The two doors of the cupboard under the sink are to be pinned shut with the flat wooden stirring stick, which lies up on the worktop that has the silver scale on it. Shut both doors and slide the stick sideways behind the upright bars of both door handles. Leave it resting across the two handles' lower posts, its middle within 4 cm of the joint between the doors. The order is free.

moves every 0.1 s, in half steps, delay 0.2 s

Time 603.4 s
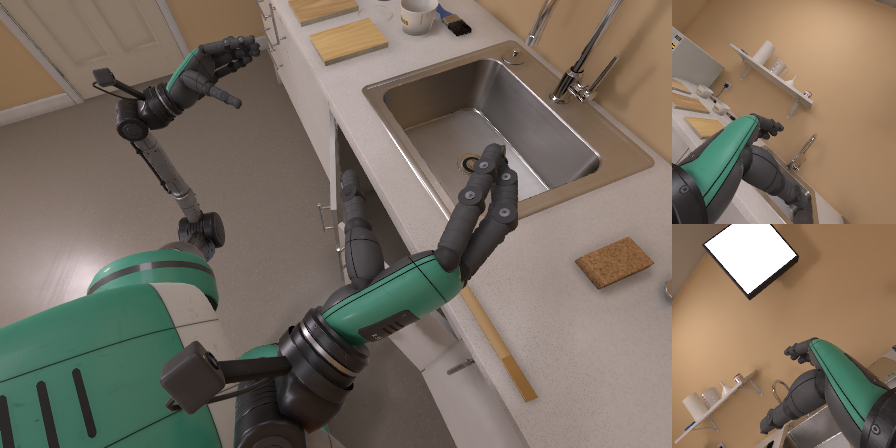C560 R515557289518490598590463479096t515488623i521606624m504606625r487607622l472604602e525633205 L455592378598502479480533408096t515512623i521394624m504394625r487393622l472396602e404685351

hold
Rm500498500
Ri498500500m500481499r500489501l500498501
Ri496500500m500456485r500458494l502476507
Ri495500500m502445462r502437467l506446496
Rm502460457r503450448l507439468
Ri498500500m502483469l505462455
Rl501489465
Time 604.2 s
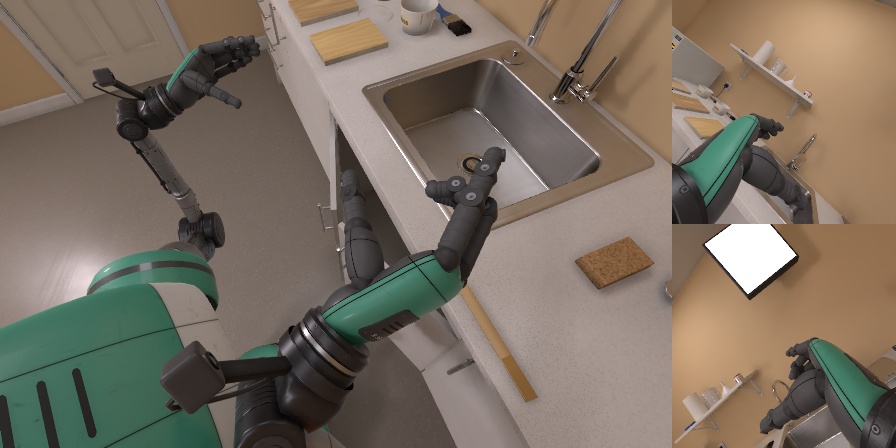C560 R515557289518490598590463480073t515488623i516605624m505548591r489543590l477549597e525633205 L455592378598502479480533408096t515512623i521394624m504394625r487393622l472396602e404685351

Rm500499494l500500486
Ri500499500m500500496r500501495l500501494
R508504498498498499500t500506501i500494501 L508510498503502502500
R520512494496496499500t500511501i500489501 L524526496508502505500
R537520491493496500500t500512501i500486498 L543546492513504509500
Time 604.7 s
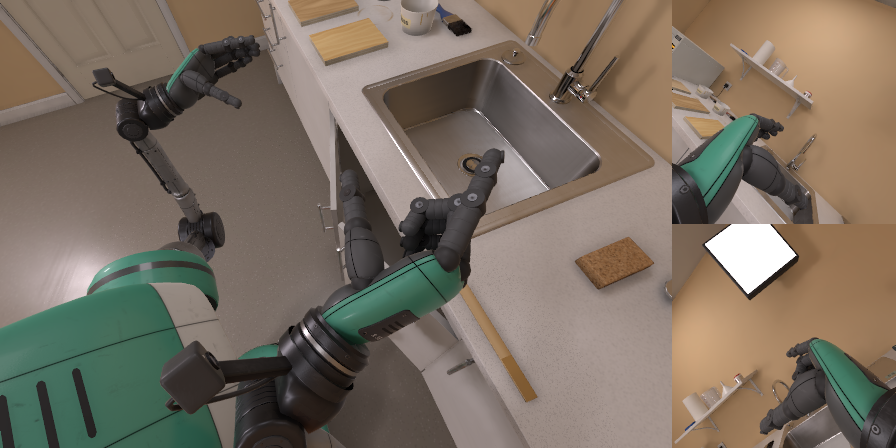C560 R515557289517490598590462480069t515489623i516603624m506544575r490540567l478538560e525633205 L455593378598503479479534408096t515512623i521394624m504394625r487393622l472396602e404686350

R550528490490494501500t500511499i500486492 L557564489518506512500
R556536487487492501500t500511493i500487484 L564574489522508514500
R559542483484490502500t500512485i500489485 L563578488522508514500
R556546484482490502500t501510484i501490491e498530441 L559580486523508513500
R552550486482492502500t501509489i501496498e497524443 L558582485523508513500
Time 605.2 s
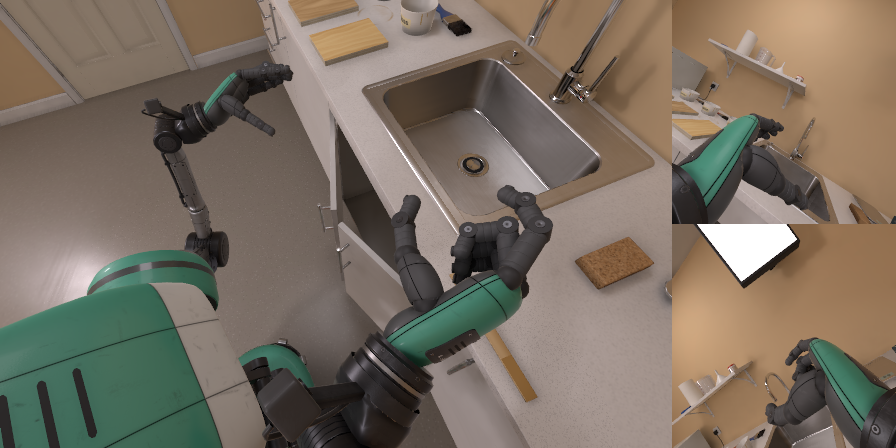C560 R528567286511501599592462490036t516510618i516579610m506544575r490540566l479539560e526643194 L470611375595517475469546417096t515512623i521394624m504394625r487393622l472396602e406696340

R548554486479494503500t500505495i500496500 L554582483522508514500
R545562486476494504500t500503498i500497500 L551586481522508514500
R538562486476496504500t500504500i500499500 L546586477523508513500
R535562487475496505500t500504499i501496498m500500499r500500499l500501499 L542588475523508513500
R532564487473496504500t500501500i500499500 L539588470523508513500
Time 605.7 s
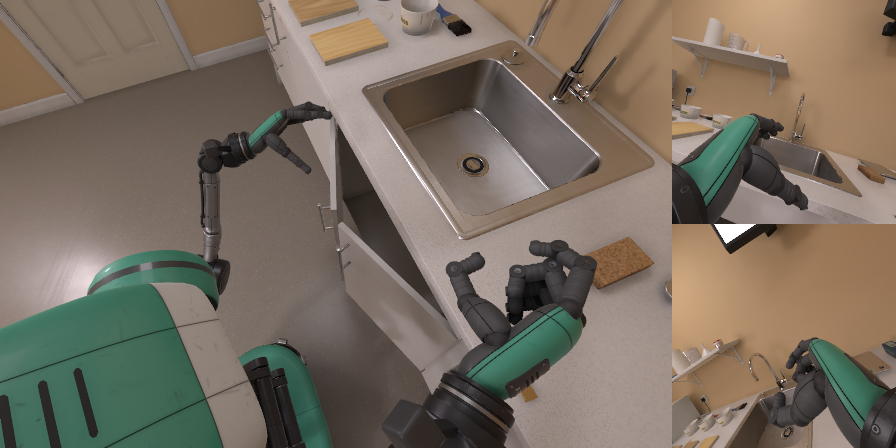C560 R541583282504521598593464503024t516519606i517572608m506544575r490540566l479539560e524649181 L485636370590534473457558431096t515512623i521394624m504394625r487393622l472396602e404704326

R529566488473496504500i500498500 L534590467524508511500
R528566487473496504500t501504499i501495499m500500498r500500498l501500498e491502466 L528590464524508511500e465506448
R527566484473496504500t500501500i500499500m500500501r500500501l501500501 L525588461524508511500e444496458
R526566486472496506500t500501500i499502500m500500501r500500501 L518588457522506510500e428486467
R526568486472498506500i499504501 L512590455522506510500e422478473
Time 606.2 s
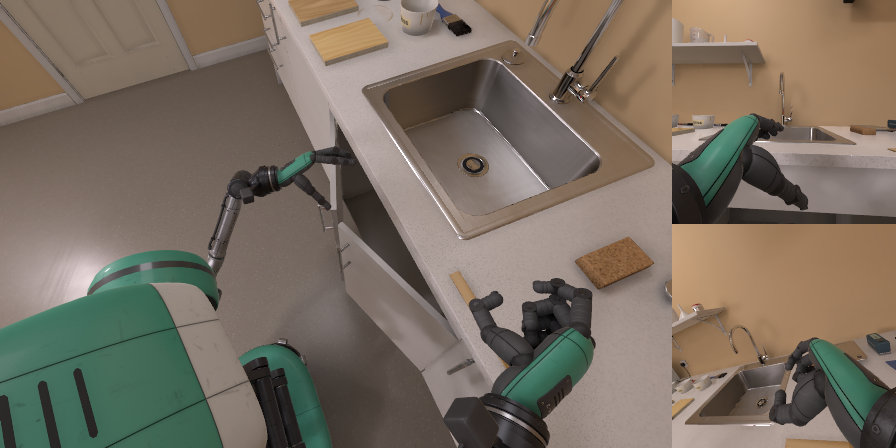C560 R549602278499544590594471515018t517523606i517568607m506544573r490540565l479539558e522650171 L494661361584549476446567449096t515512623i521394624m504394625r487393622l472396602e395706312

R526568486473498504500 L507590452522508510500e433478471
R524566485473496504500 L504588450522508510500e439474472
R524568485472496506500 L498586444522506510500e445474471
R524568485472496506500 L494584443522506510500e443468477
R525568483473496504500 L489584443523506508500e449468476
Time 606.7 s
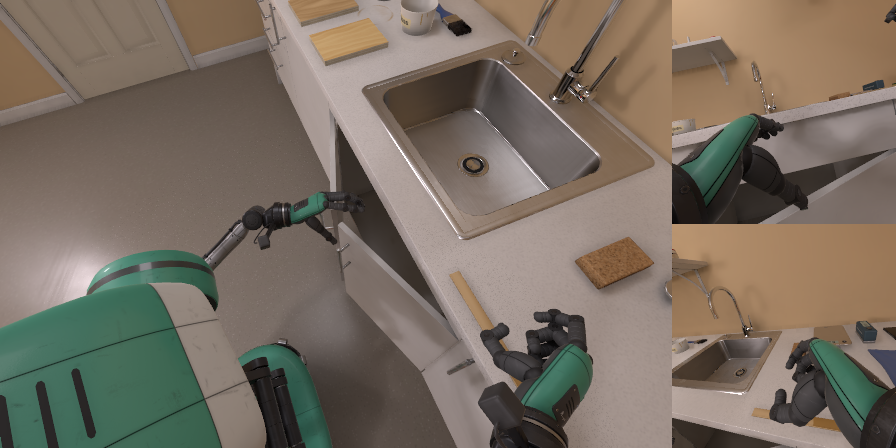C560 R555622273493565576595481525020t516523606i517571608m506544574r490540566l479539560e520651167 L496687347578561483437571467096t515512623i521394624m504394625r487393622l472396602e377700304

R524566482473496504500 L486584441523508508500e452466483
R524568482473496504500 L484586444522508510500e462470482
R524566482475496505500 L484586447522506510500e468474486
R521566483475496505500 L487588451521506509500e480482482
R521568483476496504500 L490592453520506510500e490492486
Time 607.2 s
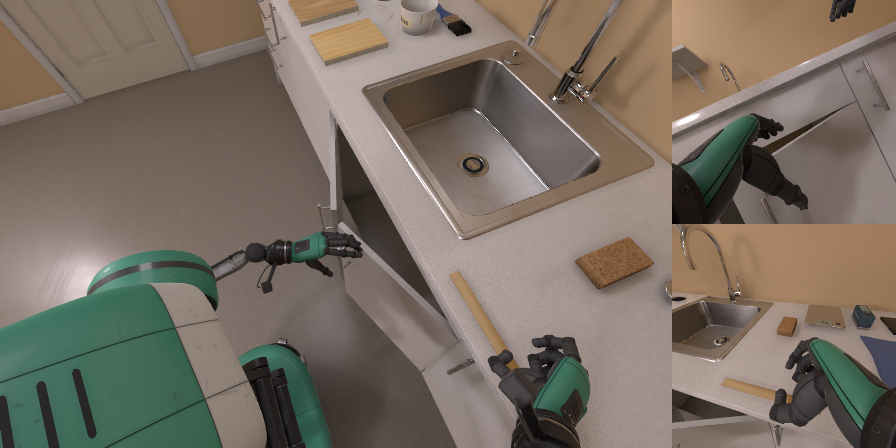C560 R562641268487581557594493532020t516523606i517571608m506544574r490540566l479539560e519652166 L492711332572569493430571487096t515512623i521394624m504394625r487393622l472396602e365691298

R515558488482496502500 L506578473518506509500e505504503
R509554494 L526564500513504506500e526522526
R504538498497500501500 L544536524508502503500e536530543
R500532500 L549516534503502502500
R499516502 L550502540
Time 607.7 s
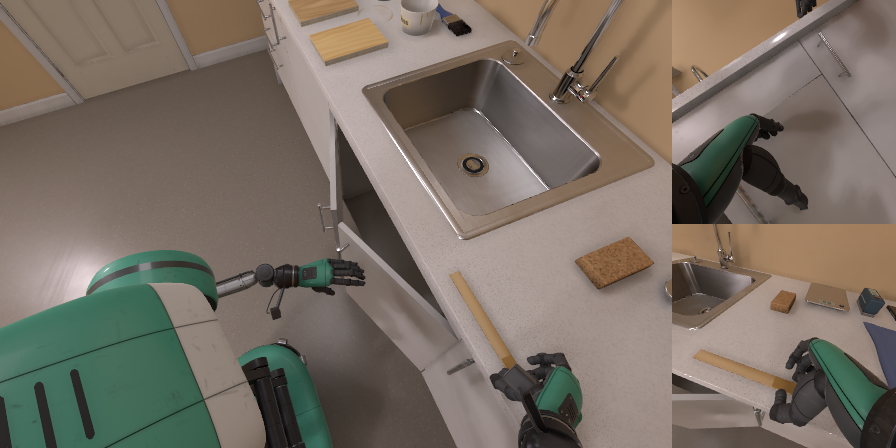C560 R565657264483587546594500535020t516523606i517571608m506544574r490540566l479539560e518655165 L496730329567574500426567499096t515512623i521394624m504394625r487393622l472396602e369695301

L549498539
R500500500 L550498537
L547500533
L542500530
L535500523
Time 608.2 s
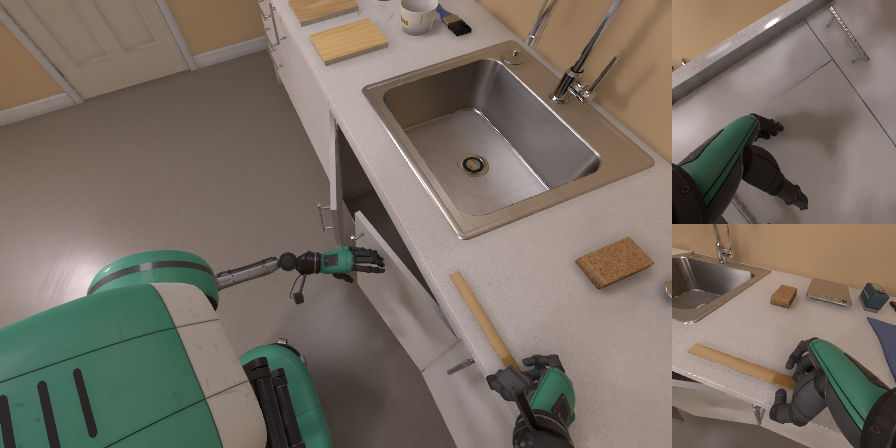C560 R565660265483587546594500535020t516523606i517571608m506544574r490540566l479539560e518656164 L510731339567574500426567500096t515512623i521394624m504394625r488393622l472396602e381700313

L530498517
L527498513
L519498508
hold
hold
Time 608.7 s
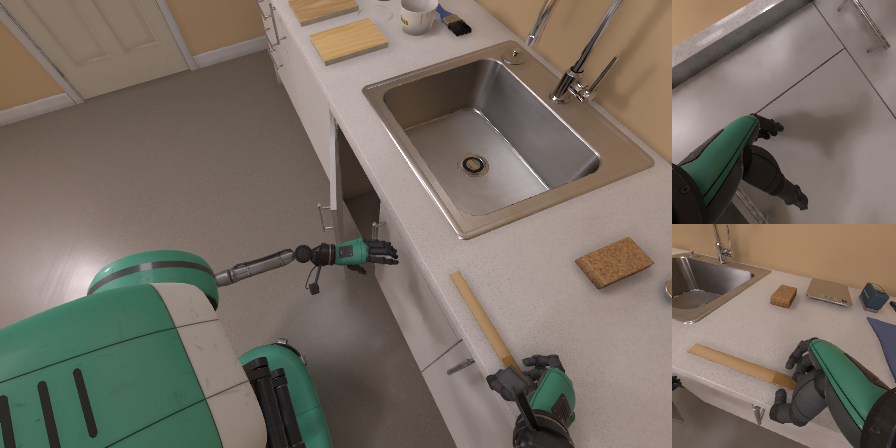C560 R565660265483587546594500535020t516523606i517571608m506544574r490540566l479539560e518656164 L518730344567575500425567499096t515512623i521394624m504394625r488393622l472396602e389702318

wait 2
R500500500
R504502501 L500500500
R508506503498500499500
R505508503
R503508502
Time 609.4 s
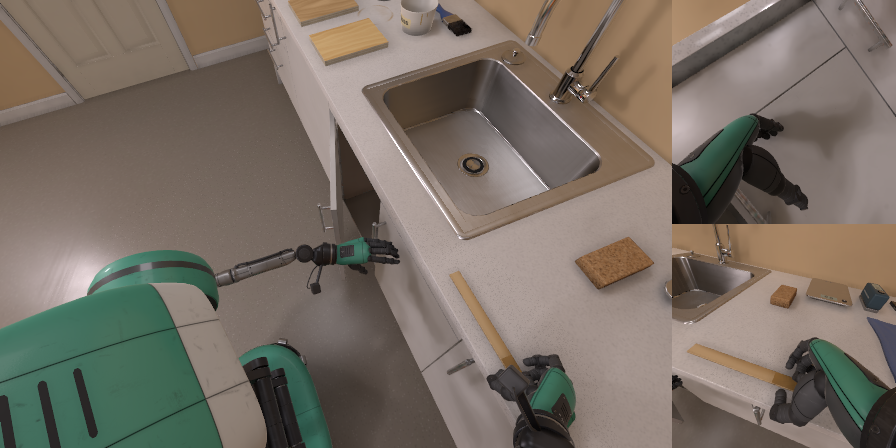C560 R566660265483587546594500535020t516523606i517571608m506544574r490540566l479539560e518656165 L518730344567575500425567499096t515512623i521394624m504394625r488393622l472396602e389702318

R501510498
R498510499
R500510500
R500512500
R500512500
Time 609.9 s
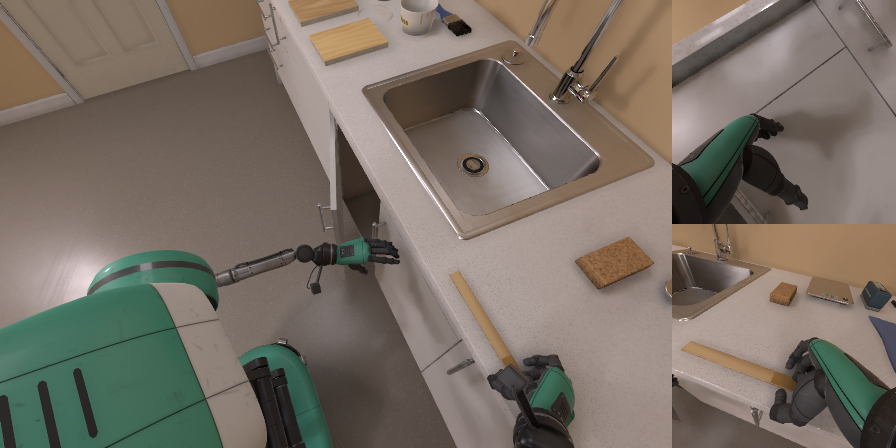C560 R566663265484588545594500535020t516523606i517571608m506544574r490540566l479539560e518657165 L518730344567574500426567499096t515512623i521394624m504394625r488393622l472396602e389702318

R500500500
Rt500500501
hold
hold
hold
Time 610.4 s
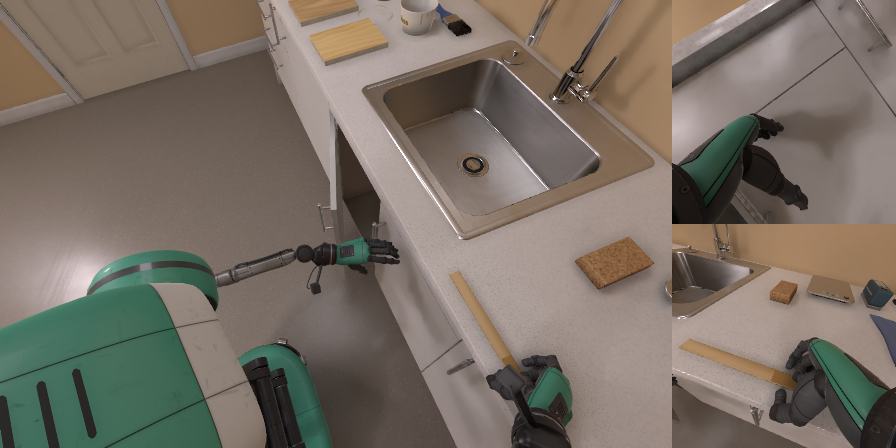C560 R567664265483588545594500535020t517523606i517571608m506544574r490540566l479539560e517657164 L518730344567574500426567499096t515512623i521394624m504394625r488393622l472396602e389702318

hold
L496498502
Rt501505500i501495500 L482486512498496499500
L464472522497492498500
Rt500504500i500495500 L444460535496488495500
Ri500495500 L432450546494486494500
Rt499501500i500495500 L425448553492484495500
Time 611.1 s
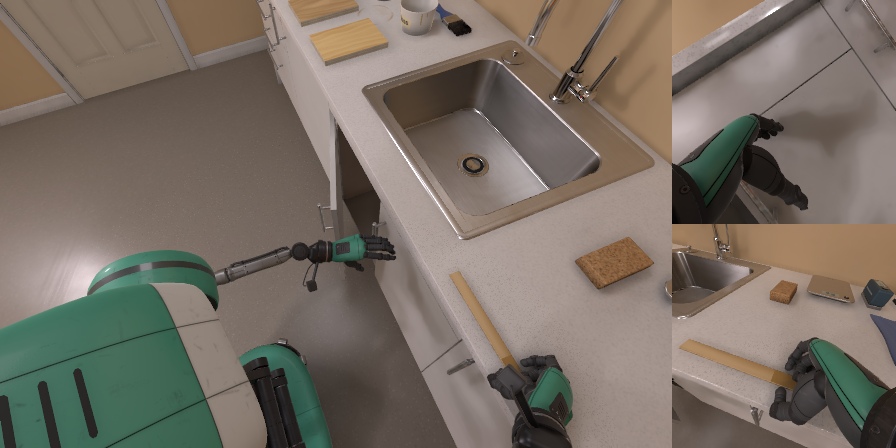C560 R567664265483588545594500535014t518526606i518567608m506544574r490540566l479539560e517657164 L512726347568574502426568495096t515512623i521394624m504394625r488393622l472396602e382700317

Rt500502500i501495500 L424450558492484495500
R500502500t500503500i501495500 L425454561491484496500
Rt500504500i501495500 L424460565491482496500
Rt500501499i500498499 L425468571491480496500
R500500500t500504498i501495497m500500498r500500498l500500498 L428478575489480498500
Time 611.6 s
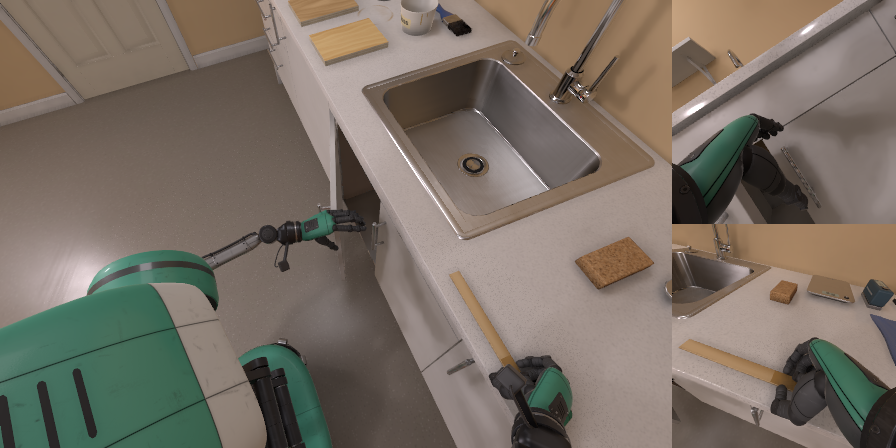C560 R566664265484588545594500535009t518528607i518561608m506544574r490540566l479539560e517657164 L492712363571570507432570479096t515512623i521394624m504394625r488393622l472396602e369693311

R498488499t500508496i501492495m500500497r500500497 L428488577488480500500
R496472499m500500497l500500497 L429502580488480500500
R484452502501500498500t500504498i501494497m500500497r500500497 L438520581487480498500
R471442508503500495500t500503498i501495498m500500497r500500497l501500498 L446536582486480500500e507504514
R446456524510502488500m500500497r500500497l501501498 L459554581484480502500e512504525
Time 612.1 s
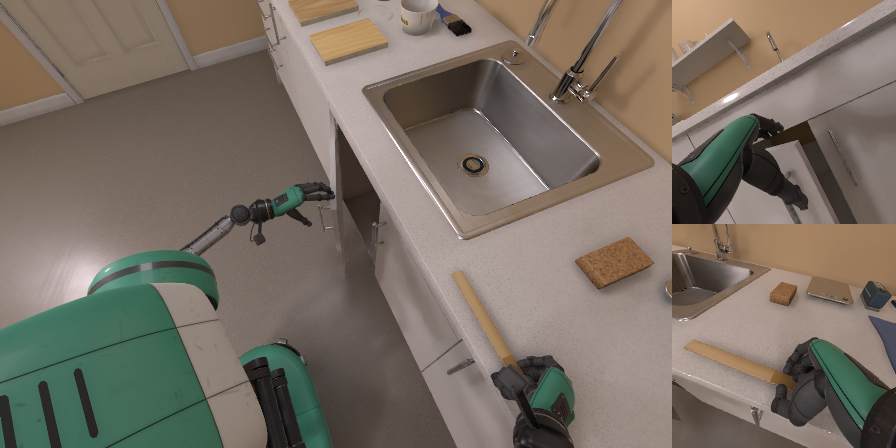C560 R566660265483588545594500535008t518529607i518562608m506544571r490540563l479540557e518655165 L473709384570570512439568460096t515512623i521394624m504394625r488393622l472396602e367692309

R422480542516502479500m500500497r500500497l500500498 L473566578485480505500
R412502550518500476500m500500497l500500498 L489570572485482505500
R413518553516500475500m500500497r500501497l500500498 L505566563488484504500
R417534554515500474500 L537542538493490503500
R423548552516500472500m500501498l500501498 L566514517
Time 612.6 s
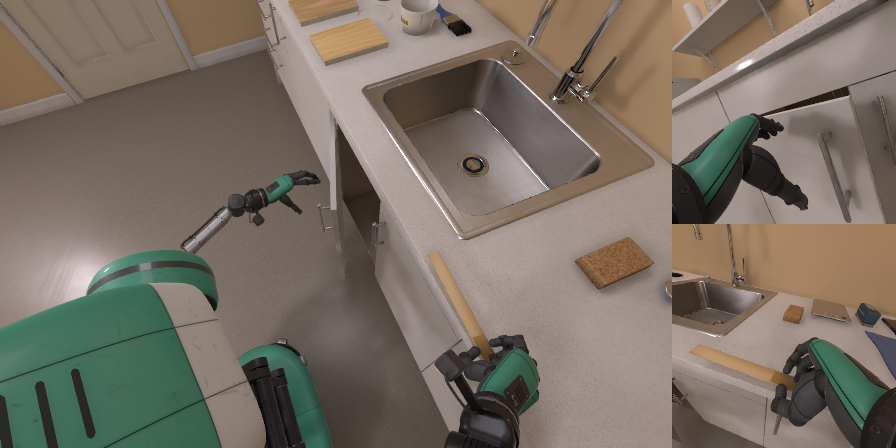C560 R548653275498584555593480532008t518530607i518562608m506544566r490540559l479540554e517659165 L465725406567573514447560440096t515512623i521394624m504394625r488393622l472396602e374695317

R432560549514502471500e485556523 L573500505e518492545
R443568547514502471500i501495497r499501499l500501499e478562526 L568498502
R457578548514502471500e471568526 L567500503
R471584548514502471500r499501499e465568525 L563500503500500500500
R486586548512502470500t499504497i501494497m500500499r500501499e460562524 L554498504
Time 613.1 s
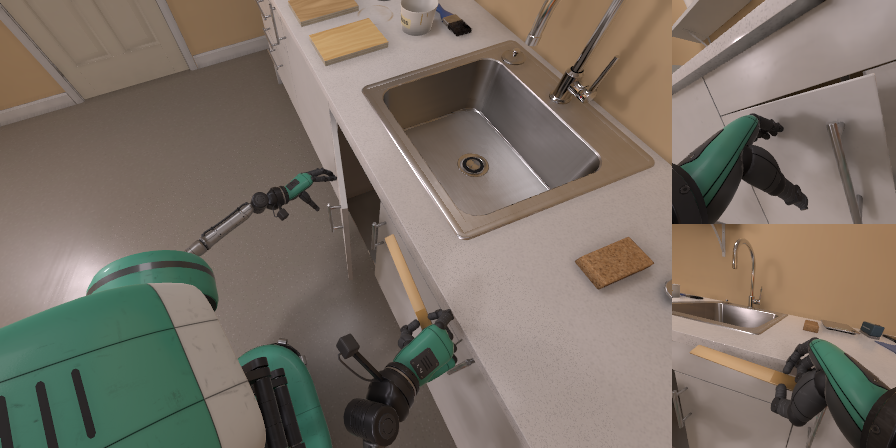C560 R531669290521573565584453527009t518530607i518562608m506545564r490542557l478541552e512675172 L481728410565574514448558437096t515512623i521395624m504394625r488393622l472396602e381694329

R497588548511500472500t499505497i501493497e460556524 L544498505
R509590549511500472500t499506496i501492496e464550526 L536498507
R516590549511500472500t500507496i502491496l500500499e466544533 L524500506
R520588546510498473500t500508496i502490495e469536537 L487496506
R524586544510496473500e474530543 L446494506
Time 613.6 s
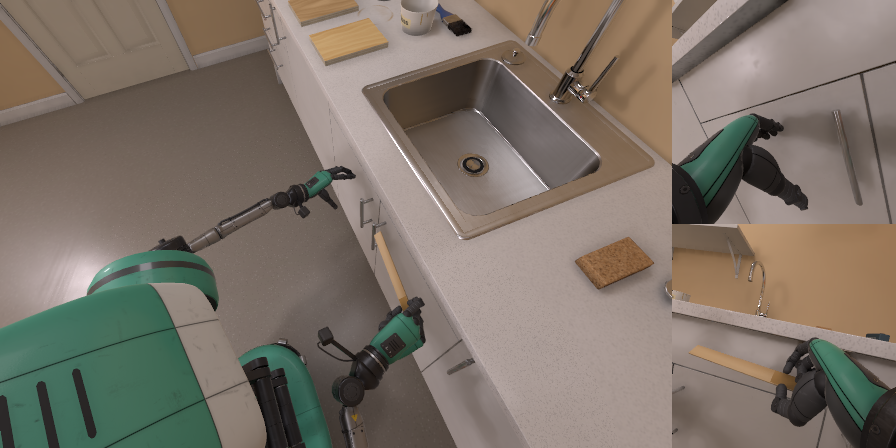C560 R530693303539558571568430521009t518530607i518562608m506545563r490543556l478541552e502690180 L494728412565574515448558437096t515512623i521394624m504394625r488393622l472396602e386691338

R527586544510496473500e483522551 L417492503
R529582540508496477500t500508495e491512558 L409490505
R526564534508496481500 L418490504
R518544524504496486500 L437492505
R510522511503498492500t500506496i501491496 L467496503
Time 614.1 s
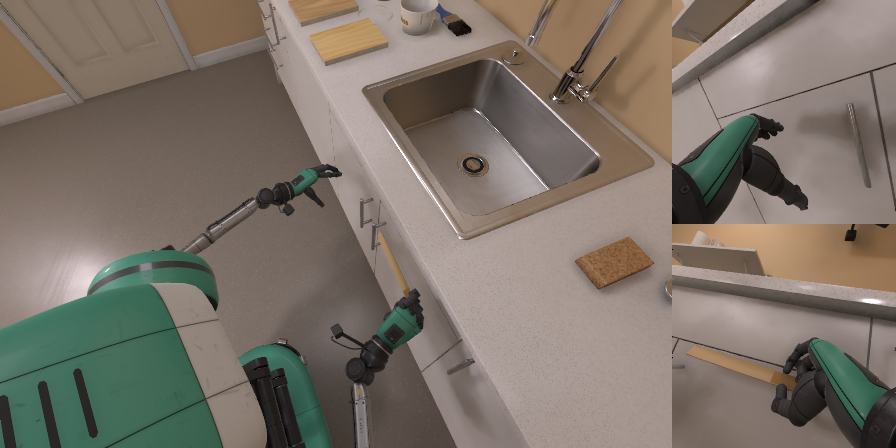C560 R537716315547543577549415517009t518530607i518562608m506545563r490543556l478541551e498695194 L477726413565574515448558437096t515512623i521394624m504394625r488393622l472396602e378693327

Rt500503497i501494497 L490498501
Rt500502498i501495498
hold
Rt499502498l500500501
R500500500i500495497m500500501
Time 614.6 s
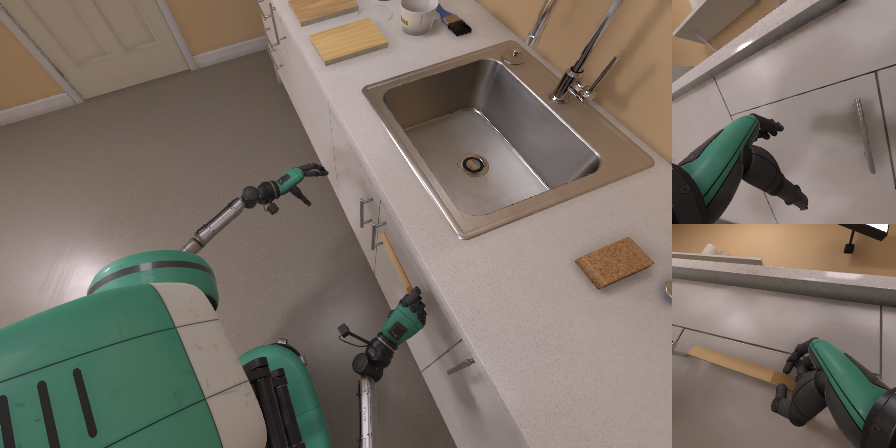C560 R539720318548539579544412516009t518530607i518562609m506545563r490543556l478541551e498695197 L471726413566574515448558437096t515512623i521394624m504394625r488393622l472396602e377694325

R500506500e497510498 L500506500e504508498
R500520500e489532495 L500520500499500502500e518532488
R500540500499500502500e487560491 L500538500e528558480
R500552500e487574491 L500550500501500503500e529570478
R501558498e488576492 L499558502e529572481
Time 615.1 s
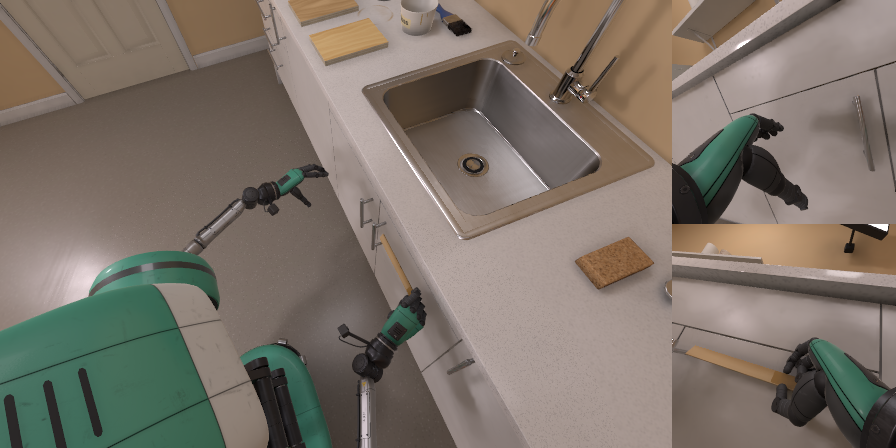C560 R539724318548539578545412516009t517530607i518563608m506545564r490543556l478541551e496702197 L471729413565575514448557437096t515512623i521394624m504394625r488393622l472396602e380700322

R501550498500500500500e493570493 L499550502500500500500e524564485
R500540500e497566493 L500540500e515556491
R500536500e500564493 L500536500e513554492
R500534500e498564492 L500536500e512554493
R501532498e497566493 L500534500e512554493
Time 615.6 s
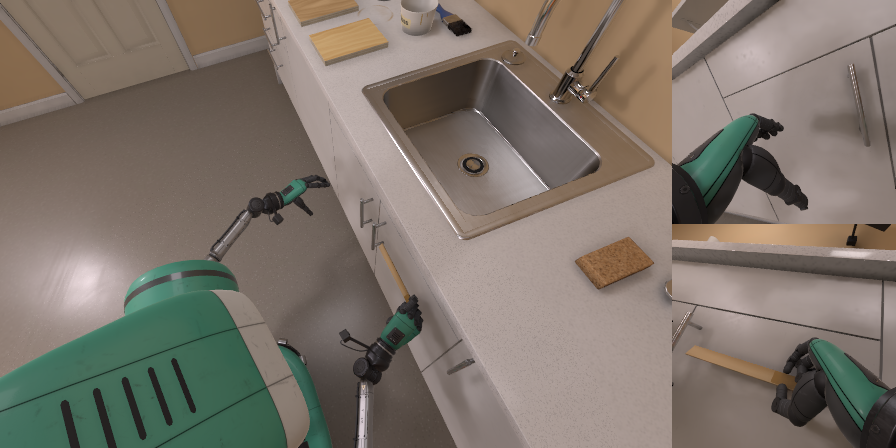C560 R539738318548540578546413517009t517530607i518563608m506545564r490543556l478541551e494721195 L471743413564575514447557437096t515512623i521394624m504394625r488393622l472396602e386718318

R500528500501500498500e497566493 L500528500e513554492
R502516501e494566494 L502518501501500498500e510552495
R502500501502500497500e493542496 L502504501e510536495
R500492500 L502494501501500498500e508514495
Le504500498
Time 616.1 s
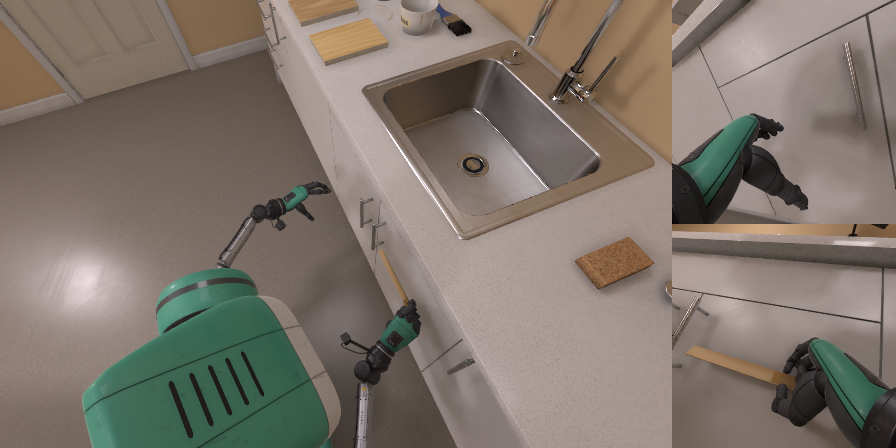C560 R539746318548540578545412517009t517530607i518563608m506545564r490543556l478541551e492738193 L471752413565575514447557437096t515512623i521394624m504394625r488393622l472396602e389731317

R498502499
hold
hold
R502508511
R506514528498502499500
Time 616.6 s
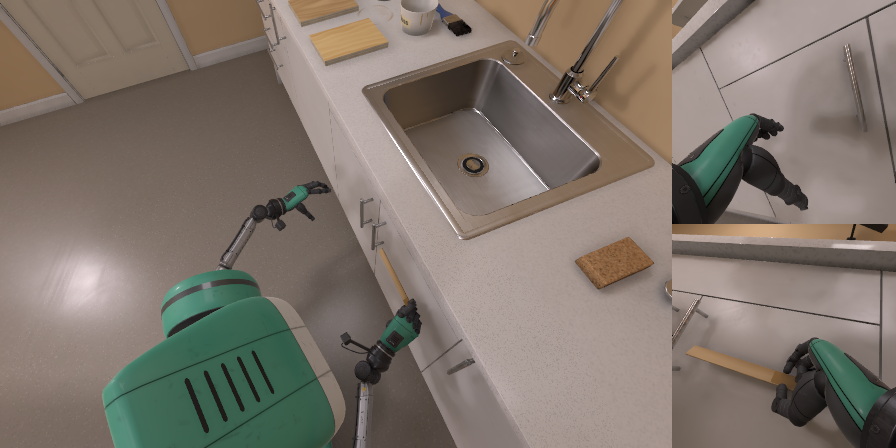C560 R539745318548539578544412516009t517530607i518563608m506545564r490543556l478541551e492737193 L471750413565574514448558437096t515512623i521394624m504394625r488393622l472396602e390731317

R497514546496502499500
R483510558
R476504566t500503498i501493497l501500500
R473502566t500504497m500500499
R472502565t500505497i502492496
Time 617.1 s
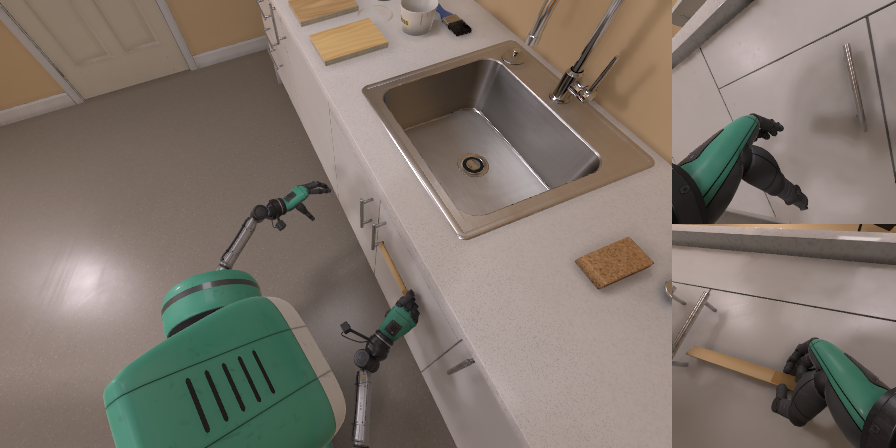C560 R538748329549540577544412518009t517530607i518563608m506545564r490543556l478541551e491737206 L471750413565575514448558437096t515512623i521394624m504394625r488393622l472396602e390731317

R471502567t500504497e502480566
R471502567t500505497e515470569
R472502565t500506496i501491495e512466573
R473504564t500507496i501490495e505464573
R475504560e499460571
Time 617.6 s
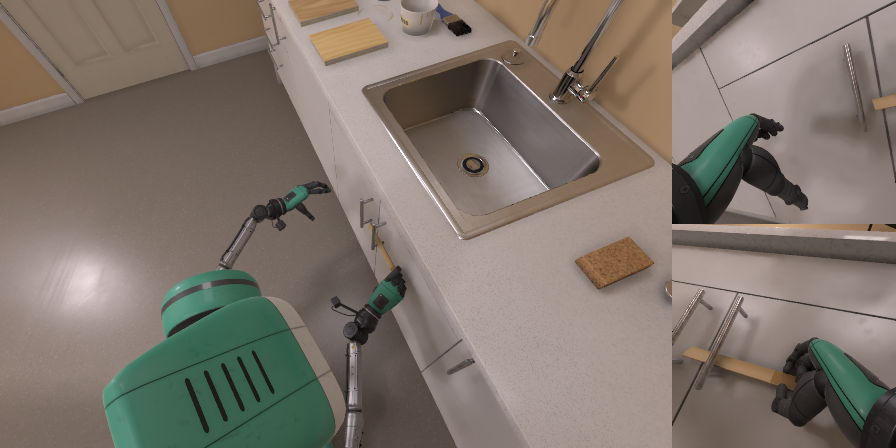C560 R531748347549540577544412517009t517530607i519562608m506545563r490543556l478541551e493731226 L471750413565575515448558437096t515512623i521394624m504394625r488393622l472396602e390731317

R477504550e493462562
R483506537e489466550
R488510526l500500499
R494510517t500503498i501493497
R496506509500498500500t500502498i501494497
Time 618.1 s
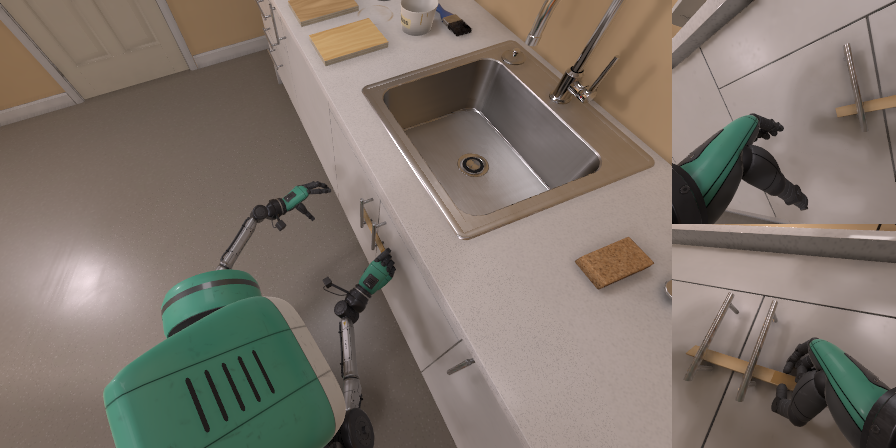C560 R526750361550540577544412517009t517530607i518562608m506545563r490543556l478541551e491722242 L471751413565575514448558437096t515512623i521394624m504394625r488393622l472396602e390731317

hold
Rl501500501
hold
Rt499502499i501495498l500500501
R499502497t500501499i501498499l499500500
Rt500499500i500501500l500500499
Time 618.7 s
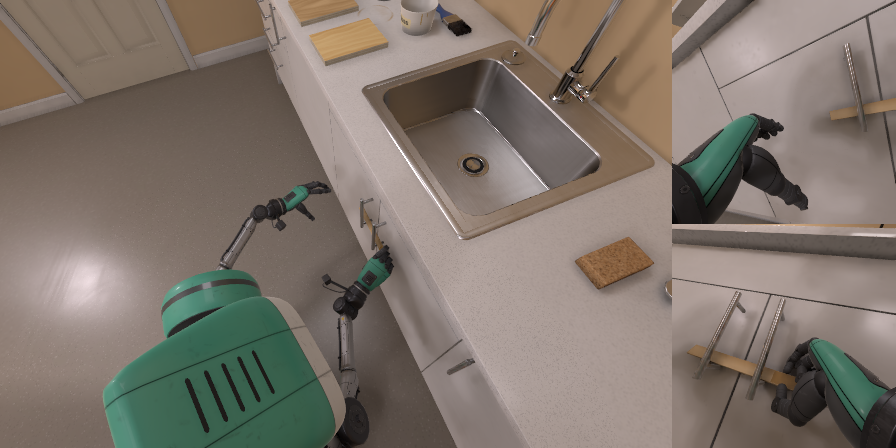C560 R525751363549540578544412518009t518530607i518562608m506545563r490543556l478541551e489721244 L471751413565575514448558437096t515512623i521394624m504394625r488393622l472396602e390731317

hold
R499500497t500498500i499502500
Rt500497500i500504500m500500501l500500501
R498500496t499492500i499509499m500499505r500498503l500499503
R488496490t497489501i498513499m500500506r500498506l501497504
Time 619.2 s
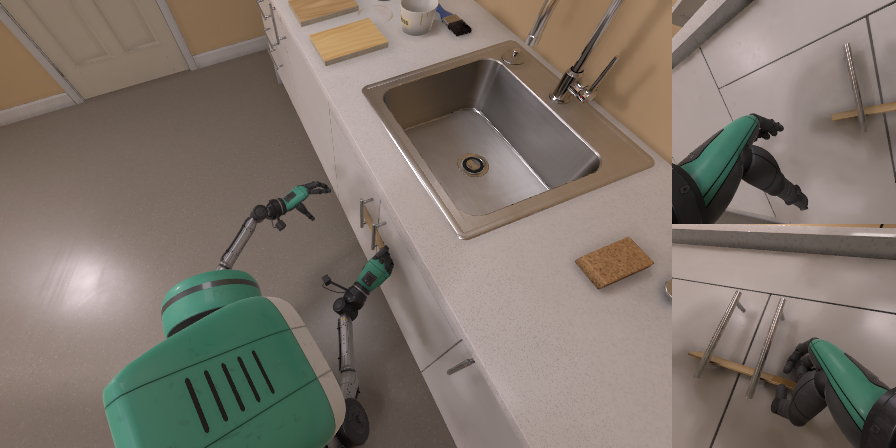C560 R525751362549540578544412518011t518528607i517564608m506545563r490543556l478541550e490721243 L471751413565575514448558437096t515512623i521394624m504394625r488393622l472396602e390731317

R477496480t498488503i498513502m500500506r500499504l501499504
R469492468m500500506r500500502l501500503
R460486455m500499505r500500502l501500502
R460478440l500500502
R459472431500500500500r500500502
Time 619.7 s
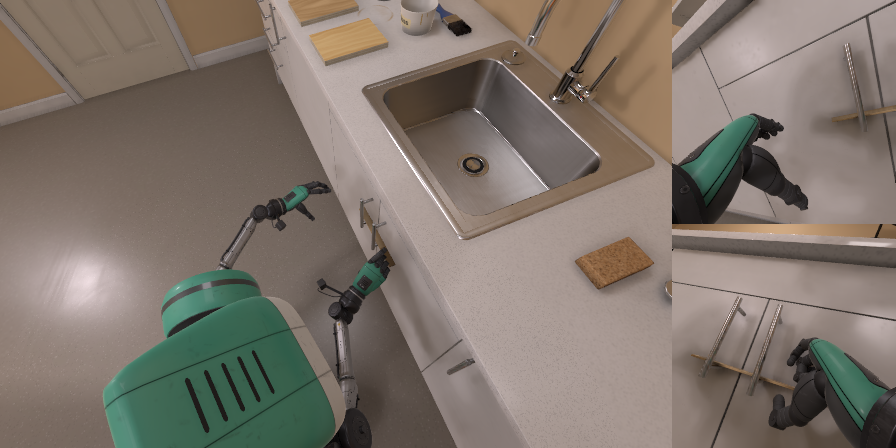C560 R519750357549540577544412518033t516514609i515580610m506544572r490541561l478540556e492727233 L471751413565575514448558437096t515512623i521394624m504394625r488393622l472396602e390731317

R460470426r500500502l500500502
R462472427r500500502
R468476439r500500502l501500502e508514443
R475482455e506506461
R486490474r500499501e504504479
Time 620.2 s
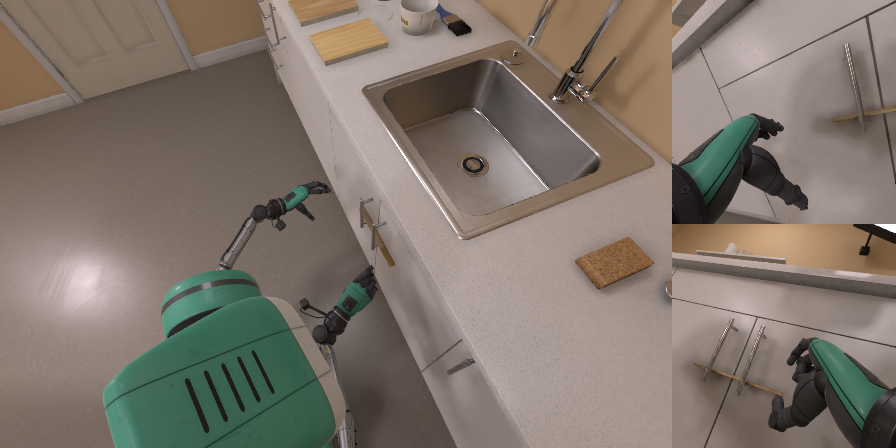C560 R508743339549541577544412518034t516513610i515580610m506543574r490541564l478539558e493735213 L471751413565575514448558437096t515512623i521394624m504394625r488393622l472396602e390731317

hold
R500500500
hold
hold
hold
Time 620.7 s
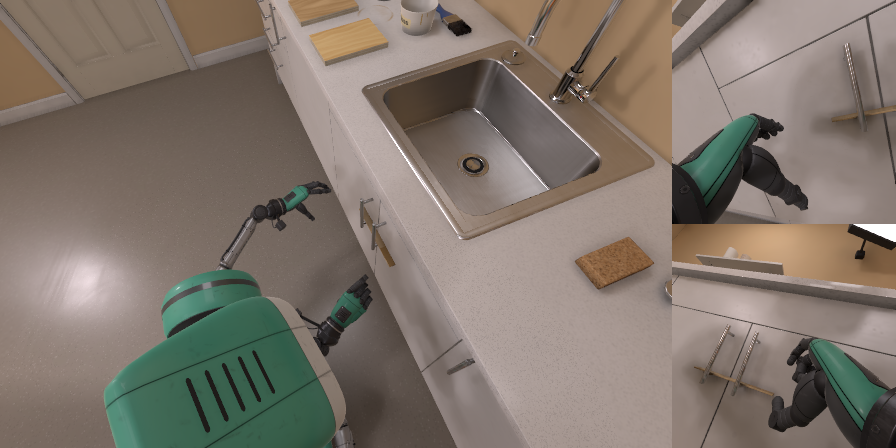C560 R505741334549540577544412518034t516513610i515580610m506543574r490540566l479539559e494735211 L471751413565575514448558437096t515512623i521394624m504394625r488393622l472396602e390731317

hold
hold
hold
hold
hold
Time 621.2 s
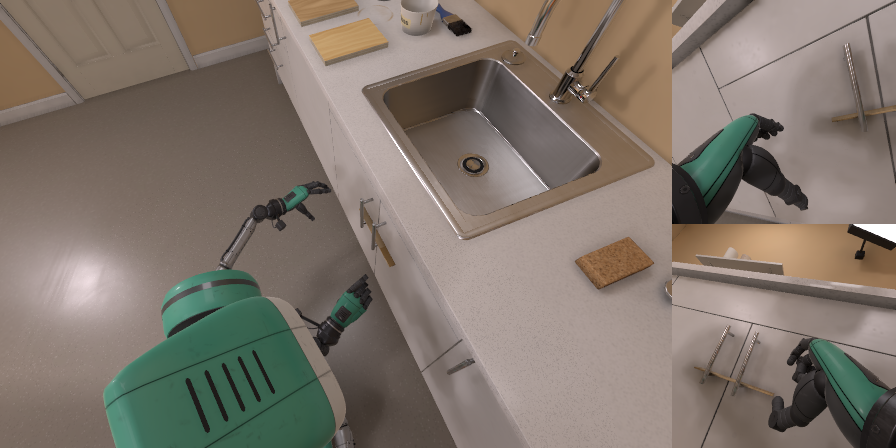C560 R505741334549540577544412518034t516513610i515580610m506543574r490540566l479539559e494735211 L471751413565575514448558437096t515512623i521394624m504394625r488393622l472396602e390731317

hold
hold
hold
hold
hold
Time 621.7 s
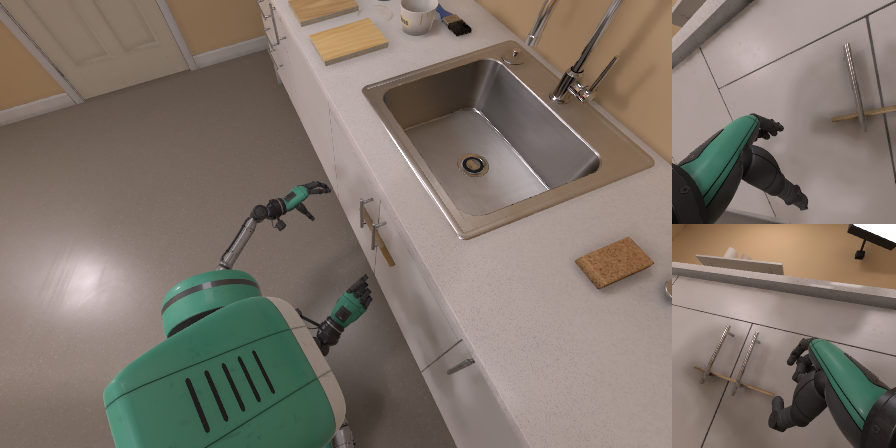C560 R505741334549540577544412518034t516513610i515580610m506543574r490540566l479539559e494735211 L471751413565575514448558437096t515512623i521394624m504394625r488393622l472396602e390731317

done
